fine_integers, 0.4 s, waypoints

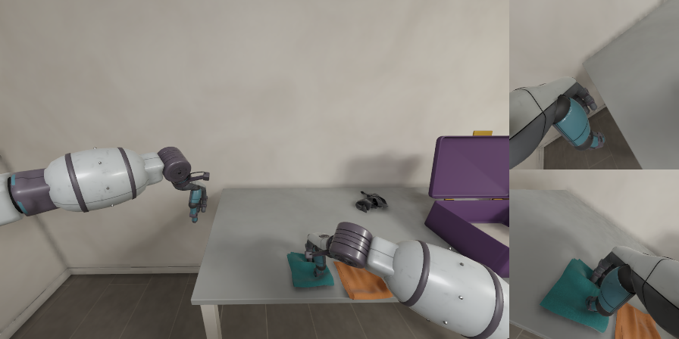R 691 -211 822, 1 1 -100, 100 1 1, 35, tips 21 33 152, 30 86 154, 6 90 154. L 827 221 944, -17 0 -99, -99 3 17, 56, tips 21 -20 153, 30 -96 154, 6 -97 154. Base. Head 0 24. Camera 238 0 1392, 91 0 -41, 0 -100 0
69098,-21052,82222,22097,22286,171,3495,2137,3254,15249,3007,8622,15432,569,8955,15424,82698,22136,94354,21049,-21637,-1817,5592,2113,-1999,15299,2990,-9597,15438,557,-9664,15447,0,0,0,0,4204

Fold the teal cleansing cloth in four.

66303,-21020,81948,22232,22226,68,3576,2112,3083,15273,3010,8662,15440,573,8965,15368,82743,22048,94310,21053,-21639,-1826,5589,2125,-1969,15300,2985,-9578,15438,551,-9655,15426,-5,-11,1,-5,4210
